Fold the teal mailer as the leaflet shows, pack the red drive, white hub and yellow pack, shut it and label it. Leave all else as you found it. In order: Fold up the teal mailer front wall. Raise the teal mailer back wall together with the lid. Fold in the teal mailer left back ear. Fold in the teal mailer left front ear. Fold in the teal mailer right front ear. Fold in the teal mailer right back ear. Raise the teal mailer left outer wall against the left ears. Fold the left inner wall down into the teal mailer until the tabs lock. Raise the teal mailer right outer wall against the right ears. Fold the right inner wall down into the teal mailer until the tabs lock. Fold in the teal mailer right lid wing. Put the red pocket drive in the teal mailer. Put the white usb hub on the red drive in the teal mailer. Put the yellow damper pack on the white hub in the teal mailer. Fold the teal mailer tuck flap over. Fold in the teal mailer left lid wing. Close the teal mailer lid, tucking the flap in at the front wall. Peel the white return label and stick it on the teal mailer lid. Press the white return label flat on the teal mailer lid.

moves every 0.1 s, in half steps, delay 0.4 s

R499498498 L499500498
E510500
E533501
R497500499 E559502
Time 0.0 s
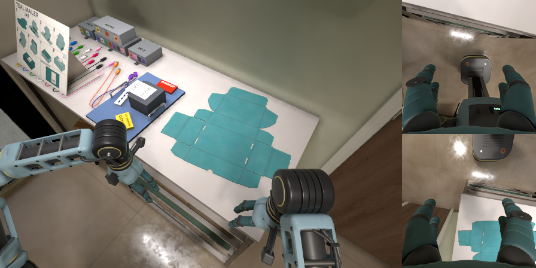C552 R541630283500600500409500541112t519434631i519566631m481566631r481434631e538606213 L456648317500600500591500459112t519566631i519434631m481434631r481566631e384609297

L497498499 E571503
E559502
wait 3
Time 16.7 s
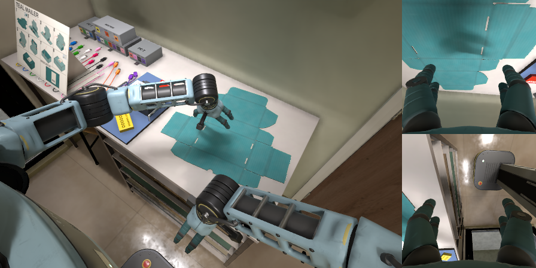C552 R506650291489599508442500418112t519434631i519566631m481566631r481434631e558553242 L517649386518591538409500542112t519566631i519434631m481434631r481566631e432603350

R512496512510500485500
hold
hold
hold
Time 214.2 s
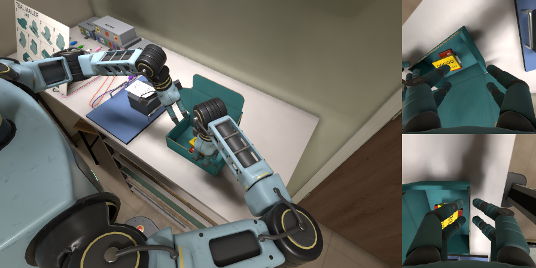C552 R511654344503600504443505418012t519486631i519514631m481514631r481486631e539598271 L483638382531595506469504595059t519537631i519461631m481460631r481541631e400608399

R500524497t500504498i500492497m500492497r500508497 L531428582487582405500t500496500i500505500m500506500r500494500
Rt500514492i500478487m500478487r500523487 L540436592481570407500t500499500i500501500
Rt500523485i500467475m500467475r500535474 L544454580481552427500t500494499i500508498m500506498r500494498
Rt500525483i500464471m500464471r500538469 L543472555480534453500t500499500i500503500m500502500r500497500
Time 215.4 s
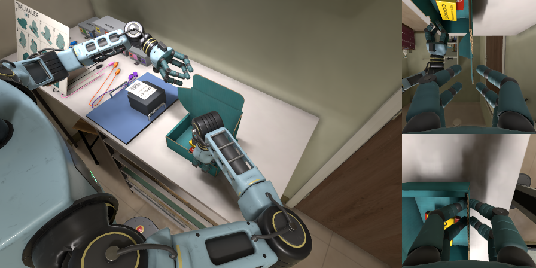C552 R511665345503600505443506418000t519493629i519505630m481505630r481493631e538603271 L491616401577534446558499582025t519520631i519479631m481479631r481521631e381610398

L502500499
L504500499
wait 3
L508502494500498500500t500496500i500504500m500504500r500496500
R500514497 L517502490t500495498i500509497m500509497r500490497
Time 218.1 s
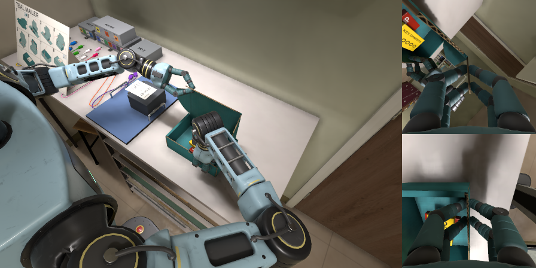C552 R511665345503600505443506418000t519493629i519505630m481505630r481493631e538603271 L496620389593520469533420550000t519505629i519492631m481495630r481507632e372619390

L505538506581496445500
L504526505556498461500
L501508502514498489500
L499492498477498517500
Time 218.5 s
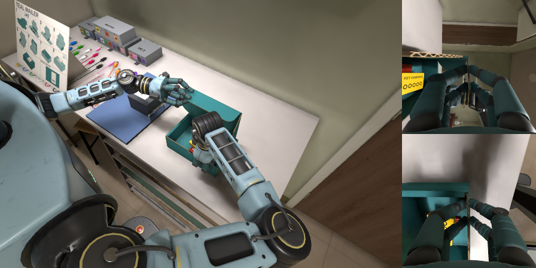C552 R511665345503600505443506418000t519493629i519505630m481505630r481493631e538603271 L495626388597498474497400495000t519505629i519493631m481495630r481507632e371633374

L498476497439500542500
L498466497416500557500t500483491i500530480m500527483r500468478
L500460500405500563500t500494497i500511494m500510495r500488494e454410613
L502462503407498563500t500501500i500499500m500499500r500501500e474404609
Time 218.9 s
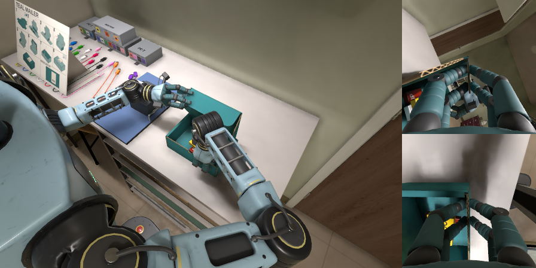C552 R511665345503600505443506418000t519493629i519505630m481505630r481493631e538603271 L495629388595487473479407469000t519505629i519493631m481495630r481507632e378641363

L505470506423498554500t500503500i500497500m500497500r500503500
L505478506442498540500t500504500i500495500m500495500r500505500
L504486505465498523500t500518501i500482500m500482500r500519499
L500492503482500513500t500521501i500484500m500481500
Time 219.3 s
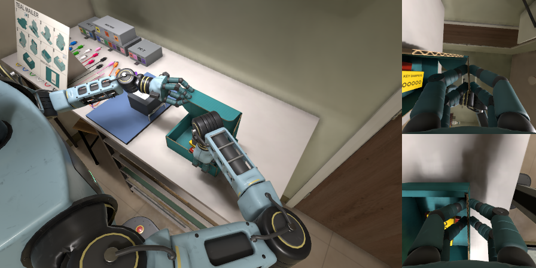C552 R511665345503600505443506418000t519493629i519505630m481505630r481493631e538603271 L495624388596505474508401512000t519506630i519492631m481494630r481508632e371632376

L490494507489500508500t500514501m500486500r500513499
L477496517490502507500t500504500i500495500r500504499
L456494535486500508500t500499500
L434496549484498512500
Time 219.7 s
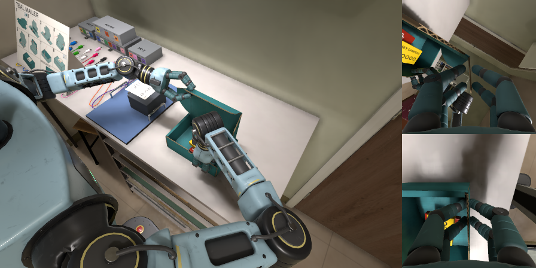C552 R511665345503600505443506418000t519493629i519505630m481505630r481493631e538603271 L495621389594517472528414542017t519517631i519483631m481485631r481518632e370621387

L422500550476490525500
L422510540468478541500
L427528522455462563500
L432544513446446582500
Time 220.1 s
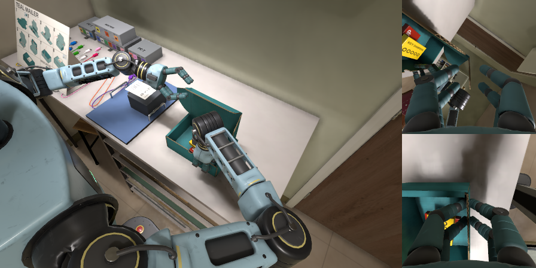C552 R511665345503600505443506418000t519493629i519505630m481505630r481493631e538603271 L491620393593519470532418547035t519526631i519475631m481475631r481526631e367619388

L442566513441438596500
L457576519443436594500
L474562519459450570500
L490536513478470541500
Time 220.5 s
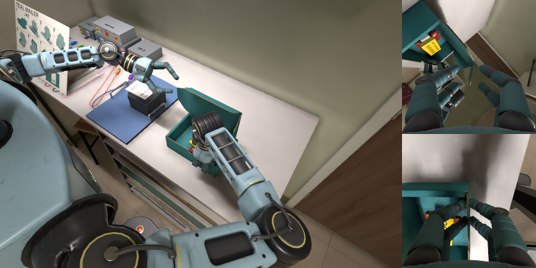C552 R511665345503600505443506418000t519493629i519505630m481505630r481493631e538603271 L478623399590537477542438566035t519526631i519475631m481475631r481526631e356606390

hold
hold
hold
hold
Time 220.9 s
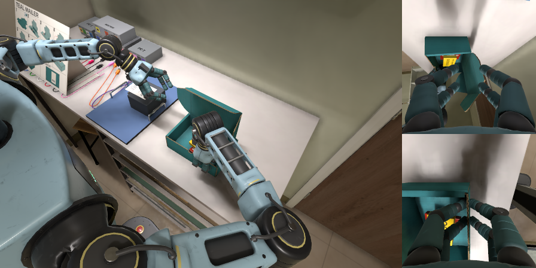C552 R511665345503600505443506418000t519493629i519505630m481505630r481493631e538603271 L471635402570570487536481591035t519525631i519475631m481475631r481526631e357597394

L504526509487488519500
L512550523476476535500
L534548547478476534500
L559528556487484522500
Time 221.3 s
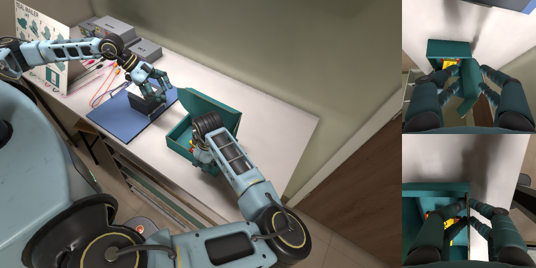C552 R511665345503600505443506418000t519493629i519505630m481505630r481493631e538603271 L470636402567573488534484593035t519525631i519475631m481475631r481526631e358598395

L573508528
L569504486500498503500
L541504448
L507506425
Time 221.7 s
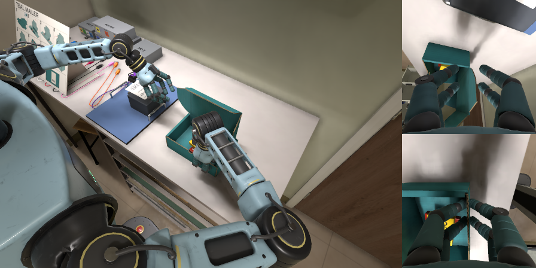C552 R511665345503600505443506418000t519493629i519505630m481505630r481493631e538603271 L473642407557581486526498596035t519526631i519475631m481475631r481526631e366604396

L477508412
L467510405
L483514403
L510518408502502499500
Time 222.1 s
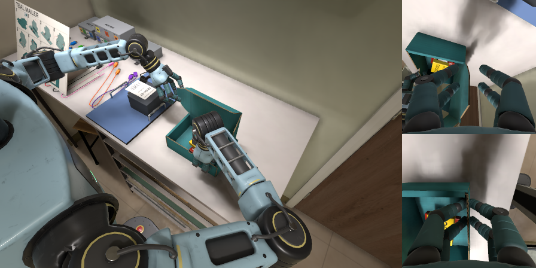C552 R511665345503600505443506418000t519493629i519505630m481505630r481493631e538603271 L482643405555582486525500597035t519525631i519475631m481475631r481526631e378609398

L539520424516502495500r500495500
L557518443534502489500
L572518467553500484500r500495500
L582516487562500479500r500495500
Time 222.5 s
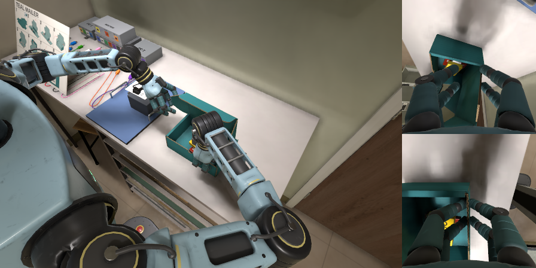C552 R511665345503600505443506418000t519493629i519505630m481505630r481493631e538603271 L478645391556582487524499597035t519526631i519475631m481475631r481529631e372609396

L586514509561500478500r500495499
L579510523555500480500r500497500
L557508527538500487500
Rt500518490i500472481m500472481r500529481 L531504519r500501500
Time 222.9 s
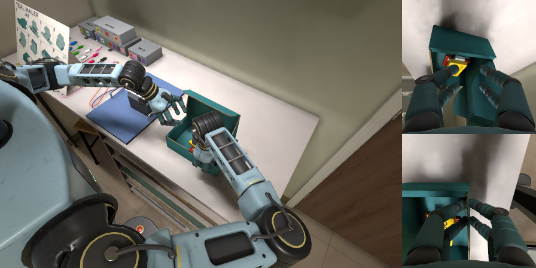C552 R511665345503600505443506418000t519493629i519505630m481505630r481493631e538603271 L487648383560580502523479595035t519525631i519475631m481475631r481526631e378615395

Rt500507497i500489495m500489495r500511495 L495498496498500501500r500503501
Rt500499500i500501500m500501500r500499500 L465490479479500505500r500504501
Rt500497500i500503500m500503500r500497500 L437486475461500511500r500505501
R500510497t500495500i500505500m500505500r500495500 L421482484449502515500r500505501
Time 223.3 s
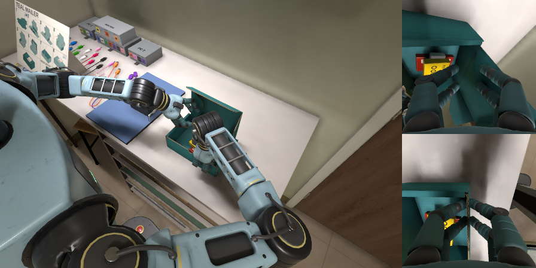C552 R511665345503600505443506418000t519493629i519505630m481505630r481493631e538603271 L498650386568570523520452586035t519525631i519475631m481475631r481521630e387621392

R500500497t500481501i500520500m500520500r500481500 L414476504447502519500r500505500
R500478497t500468500i500534499m500534499r500468499 L411468524451504521500t500506500i500494500m500494500r500511500
R498446497t500464501i500538500m500538500r500464500 L416454545465510526500t500515500i500485500m500485500r500521499
R499422496t500476500i500527500m500527500 L428440561479520525500t500514500i500486500r500515500
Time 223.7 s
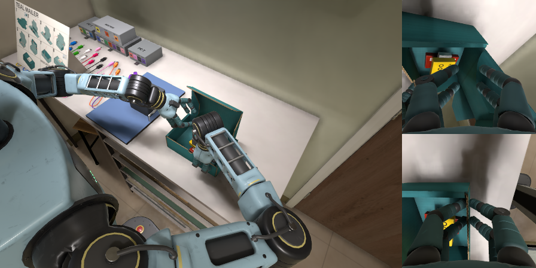C552 R511666344503600505443506418001t519490630i519508630m481508630r481490631e538603271 L493648383566574515521463590034t519525631i519475631m481475631r481523631e384620392

R513428488505500506500 L458424568490526520500m500490500r500508500
R531450477510500517500t500497500r500494500 L492416570496530511500
R554474462518500531500r500498500 L541404582493532500500
R570486451525498544500 L578396596487534492500
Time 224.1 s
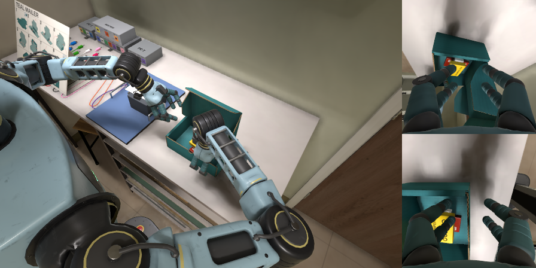C552 R511662344503600505443506418065t519458631i519539631m481539631r481461631e538603271 L479644387556583494527489596050t519534631i519467631m481467631r481536631e373611396

R573494451528498549500 L604398597483532487500
R568498465531500552500 L611410587482528486500
R567508490534500552500 L598438549487520490500
R568518515535500554500 L583464511
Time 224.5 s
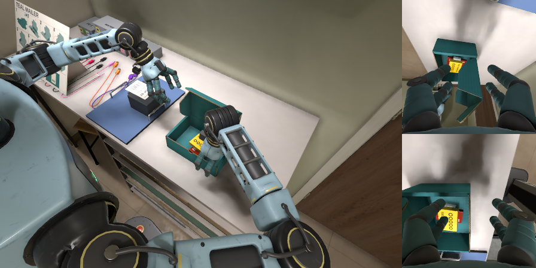C552 R516653341493599511443505418080t519451631i519548631m481548631r481451631e541599264 L478630400549585482543495590063t519540631i519461631m481461631r481540631e376604400

R571526532532498551500 L578486475
R565528541529498546500 L584496453
R548524534522500533500 L597500436
R528520524515500521500 L602498430
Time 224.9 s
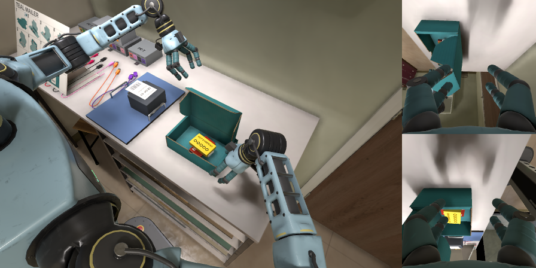C552 R527653337464590527443502418080t519451631i519548631m481548631r481451631e541599246 L495617413550580466556501583063t519540631i519460631m481461631r481540631e399600402

R508514514 L577498446
R494508509 L542498466
R483504510
R475502513
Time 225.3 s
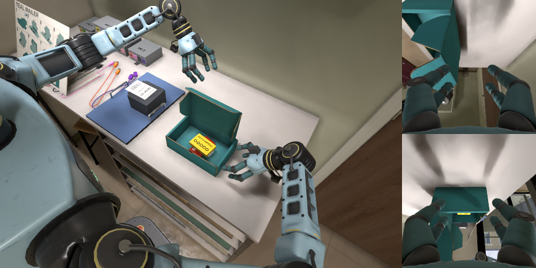C552 R537657343444573539443500418080t519451631i519548631m481548631r481451631e539604251 L510616406550579465557501582063t519540631i519460631m481461631r481540631e412598400

hold
R488500507
hold
hold
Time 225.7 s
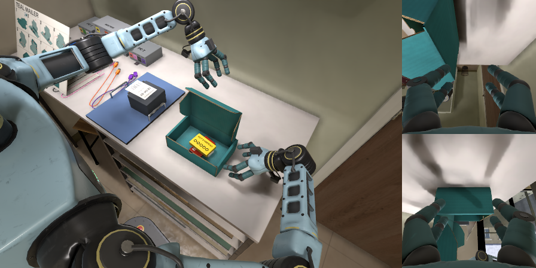C552 R536659345442571540443500418080t519451631i519548631m481548631r481451631e538606253 L518616400550579466556500583063t519540631i519460631m481461631r481540631e420596397

hold
L496498498
hold
hold
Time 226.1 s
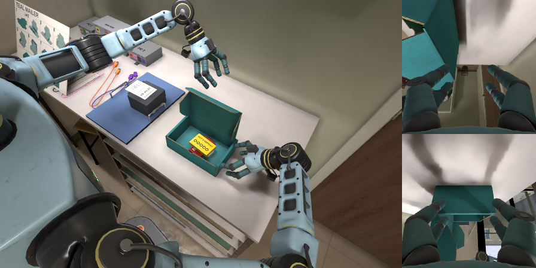C552 R535659346442571540443500418080t519451631i519548631m481548631r481451631e538607254 L518616400550579466556500583063t519540631i519460631m481461631r481540631e420597397

hold
R497498500
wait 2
R488502504 L508504487
R480506510498500501500 L518508474
R478510511 L523512463501500502500
R483512507 L518512460
R490514503 L506512461502502503500
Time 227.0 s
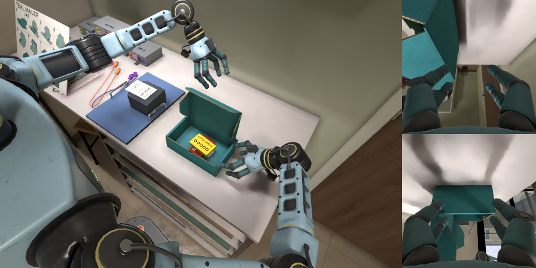C552 R534659346442571540443500418080t519451631i519548631m481548631r481451631e538607254 L518616400550579466556500583063t519540631i519460631m481461631r481540631e420597397

R494516499 L493512460504502505500
L481512457506502511500
R497516500 L473512453508502514500
L468518449506504518500
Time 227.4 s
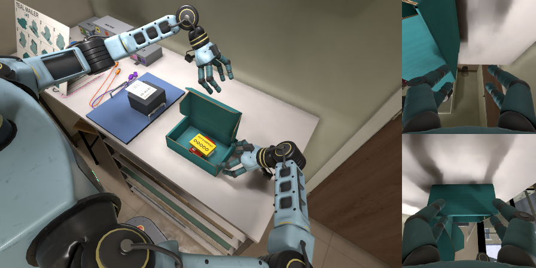C552 R532660348441571540443500418080t519451631i519548631m481548631r481452631e538608255 L521618395550580466556500583063t519540631i519460631m481461631r481540631e422597396

L466524443504506522500
Rm500501501 L463534440502508526500i500498500
L464540437500510530500
L465548439497510532500i500497500
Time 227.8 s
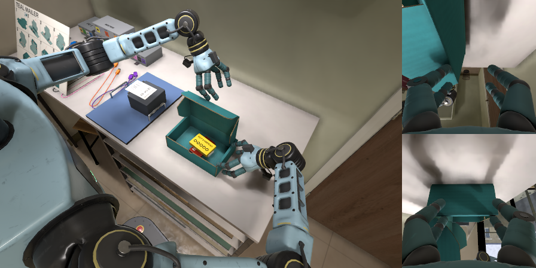C552 R532661348441570541443500418080t519451631i519548631m481548631r481451631e537608255 L518619387545584468557500582062t519540631i519462631m481461631r481540631e422598396

L467556442493512535500
L472558449491512534500i500496500
L478556457489512533500
L482548466489510528500
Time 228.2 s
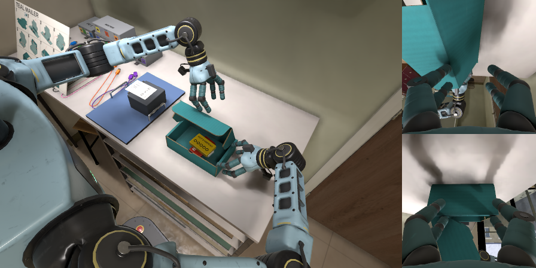C552 R532661348441570541443500418080t519451631i519548631m481549631r481452631e537608255 L512625378531589468560508580062t519540631i519462631m481461631r481540631e422599396

L484542472492506523500
L481534471505502524500
L479526468521500525500
Rr500499501 L475516463537498520500i500499501
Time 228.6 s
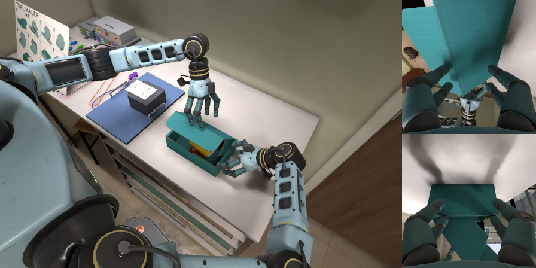C552 R532661348441570541443500418080t519451631i519548631m481549631r481452631e537608256 L507634369512592462562524575065t519540631i519459631m481461631r481540631e426601393

L474510462549496509500i500500501
L473506460562494494500e501496502
L473504463567494480500
L481500474553496481500
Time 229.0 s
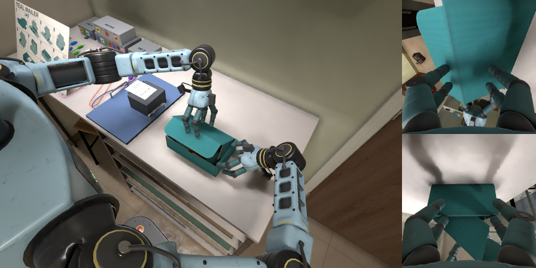C552 R532661348441570541443500418080t519451631i519548631m481549631r481452631e537608256 L504639364498594465559529575065t519540631i519459631m481461631r481540631e430601390

L489500486i500499500
Rr500499500
hold
L500500500
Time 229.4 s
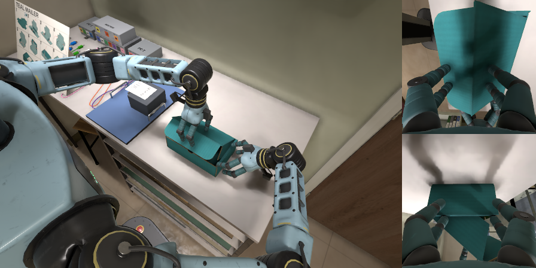C552 R532661348441569541443500418080t519451631i519548631m481548631r481452631e537608255 L500641359502600498557500582063t519540631i519460632m481461631r481540631e431600390

hold
L501504502503500498500i500498499
L504514505508500494500
L506524511511500492500
L510530517511498492500
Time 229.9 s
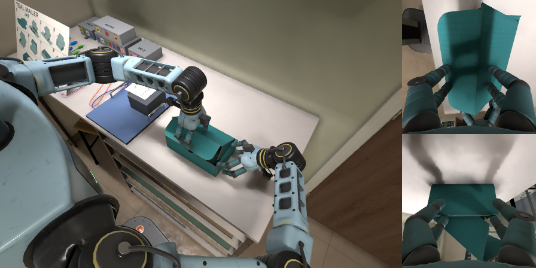C552 R532661348441570541443500418080t519451631i519548631m481549631r481452631e537608256 L500641358505600507556492582063t519540631i519461632m481461631r481540631e431600390

Rr500498500 L514534522510498493500
L517534527508498494500
Rm500501500 L519532529
L516528525i500500501m500502501
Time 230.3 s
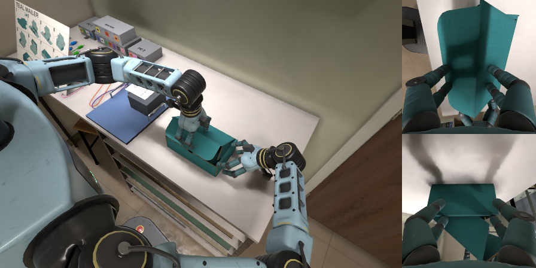C552 R532661348441570541443500418080t519451631i519548631m481548631r481452631e537608256 L500643359508599511556487582064t519540631i519460631m481460631r481540631e430600390

Rm500502500 L510524517505500496500i500501501
L500520503513500491500i500502501
Rr500499501 L495518494516500488500m500505500
L492518489i500504500
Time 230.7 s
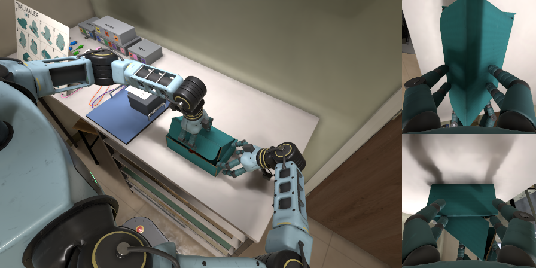C552 R532661348441570541443500418080t519451631i519548631m481548631r481451631e537608256 L503648363510598515555482581066t519540631i519458630m481458631r481540631e430601390

L493516490505500496500i500504500m500505500
L494516492500500500500m500505500
L494514492497500502500i500503500
R496514498m500502501 L493514490495500504500m500505500
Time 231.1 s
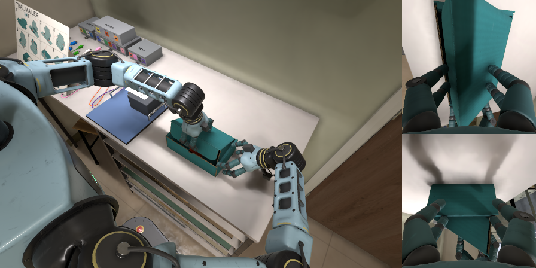C552 R532661348441570541443500418080t519451631i519548631m481548631r481451631e537608256 L503651363515597520554475580066t519540631i519458631m481458631r481540631e429602390

R502506496 L492516489494500505500t500496500i500505500r500495500
R510492490 L491518487490500507500t500492500i500509500m500508500r500488500
R518478487t500505500i500495500m500496500r500503500 L491522487484500509500t500491500m500506500
R519466486496500498500m500497499 L489524486478500514500m500504500
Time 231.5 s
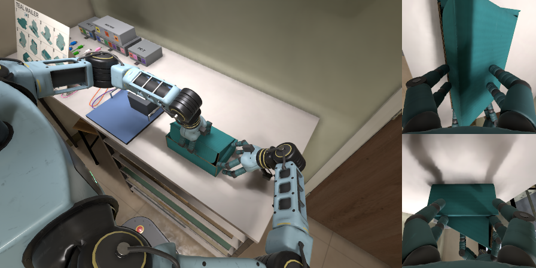C552 R532661348441570541443500418080t519451631i519548631m481548631r481452631e537608255 L502653362515597521554474580067t519542631i519459631m481459631r481542631e429603390

R518458487494500495500t500505500i500495500r500503499 L488524487475500516500t500492500i500507499m500507499r500489499
R514458489488504491500t500505500i500495500m500496499r500503499 L489524488473500517500t500491500i500507499m500508499r500488499
R515460494479508485500t500505500i500495500m500495500r500504500 L490520490476500515500t500493499i500504499m500505499r500491499
R515462497471512481500t500505500i500495500m500495500r500505500 Lt500494500r500493500
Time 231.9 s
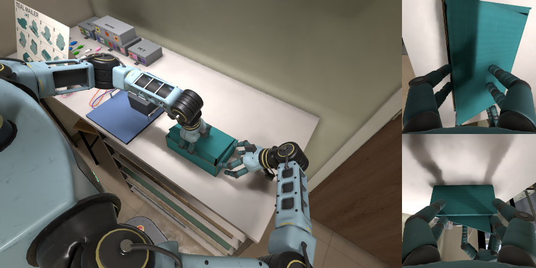C552 R534659347441570540443499418077t519453631i519547631m481548632r481452632e538608255 L502655361512598516555480581061t519541631i519464631m481463631r481541631e429605389

R514466499463514477500t500505500i500495500m500494500r500505500 L495504496490500507500t500501500i500495500m500495500r500502500
R513466500458518474500t500505500i500495500m500495500r500505500 L497490500494500505500t500496500i500499500m500499500r500498500
R511468504452520468500t500505500i500495500m500495500r500505500e511454552 L493472500t500492500i500506500m500506500r500492500
R509468506445524463500t500505500i500495500m500495500r500505500 L486452505t500491499i500510499m500510499r500490499
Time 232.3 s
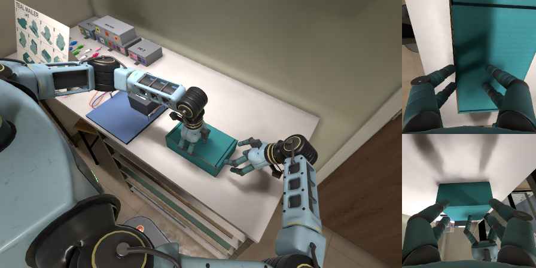C552 R537653345446576536441497419065t519460631i519541631m481543631r481456631e539604254 L501658359503600504556495583050t519536630i519470630m481469630r481533630e429606388

R508470507445524463500t500505500i500495500m500495500r500505500 L465434513t500492499i500511498m500511498r500489498
R505476506452522468500t500505500i500495500m500495500r500505500 L436424528498500501500t500502501i500497501m500497501r500503501
R502484506465516476500t500505500i500495500m500495500r500505500 L428432531e446472545
Rt500505500i500495500m500495500r500505500 L445454523e459478532
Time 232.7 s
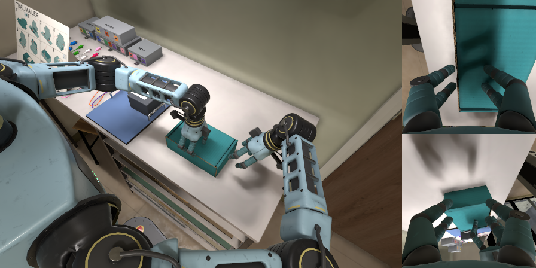C552 R540648345461590521432487428054t519465631i519536631m481538631r481461631e541598258 L500656358501600501556499583044t519531631i519470630m481470630r481530631e429606388

R498496501t500505500i500495500m500495500r500505500
Rt500505500i500495500m500495500r500505500 Li500498500m500498500r500502500
Rt500505500i500495500m500495500r500505500
Rt500505500i500495500m500495500r500505500
